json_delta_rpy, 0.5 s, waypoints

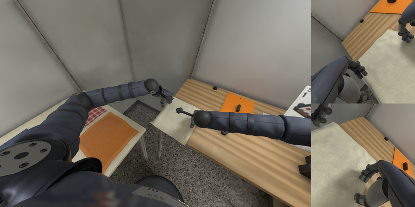R 509 -72 23, 0 0 -100, 99 -14 0, 34, tips 15 22 124, 24 71 125, 6 71 125, -10 40 66, -21 40 59. L 563 115 66, 0 0 -100, -88 47 0, 34, tips 15 -22 124, 24 -71 125, 6 -72 125, -10 -40 66, -21 -39 60. Base. Head 20 49. Camera 124 27 573, 62 23 -75, 34 -94 0

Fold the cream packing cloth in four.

{"right": {"position": {"x": 3.3, "y": -27.4, "z": -6.6}, "rotation": {"roll": 0.0, "pitch": -0.1, "yaw": 0.1}, "grip": 0.35, "thumb": {"thumb_x": 0.3, "thumb_y": 0.2, "thumb_z": -0.6}, "index": {"index_x": -0.1, "index_y": -0.5, "index_z": -0.1}, "middle": {"middle_x": 0.0, "middle_y": -0.4, "middle_z": -0.2}, "ring": {"ring_x": -0.1, "ring_y": 0.0, "ring_z": -0.3}, "little": {"little_x": 0.3, "little_y": 0.0, "little_z": 0.0}}, "left": {"position": {"x": 6.2, "y": -12.7, "z": -14.6}, "rotation": {"roll": -0.1, "pitch": 0.0, "yaw": 3.3}, "thumb": {"thumb_x": 0.1, "thumb_y": 0.2, "thumb_z": 0.0}, "index": {"index_x": 0.0, "index_y": -0.1, "index_z": 0.0}, "ring": {"ring_x": 0.0, "ring_y": -0.1, "ring_z": 0.0}, "little": {"little_x": 0.3, "little_y": 0.1, "little_z": 0.1}}, "head": {"pan": -0.2, "tilt": 0.0}}
